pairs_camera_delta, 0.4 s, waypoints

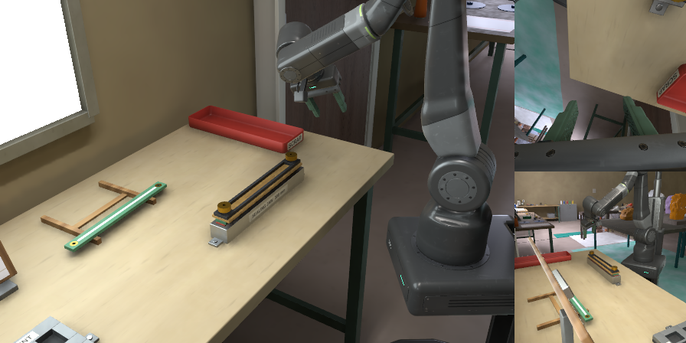R 181 -156 1376, 44 56 70, -88 13 45, 60. Base. Camera 705, -3 -87 -49

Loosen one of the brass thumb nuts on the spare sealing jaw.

position x=-54 y=+34 z=-26 rotation rx=+5.5 ry=+24.2 rz=+40.8 grip=-14 | base forward=+0 left=+0 turn_left=+0.0
